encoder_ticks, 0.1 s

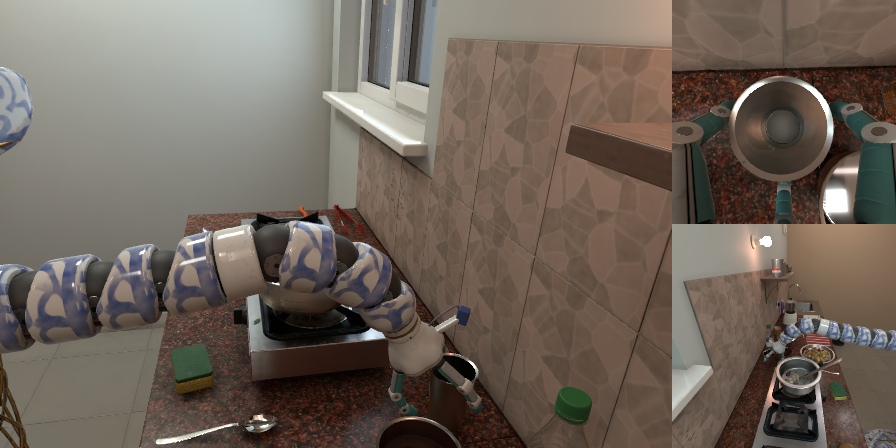R joints -43 31 0 2 0 -24 119, 842 494 862, 38 37 -85, 29 -92 -27, 109, tips 0 -64 147, 54 32 147, -54 31 147. Torso joints 364. Camera 1021 -138 1403, -50 78 -37, 84 55 3
1556,2400,2049,2076,2051,1780,3408,109,0,-64,147,54,32,147,-54,31,147,364

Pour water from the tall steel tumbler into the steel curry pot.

1556,2400,2049,2077,2052,1779,3408,113,0,-67,147,58,34,147,-58,34,147,364
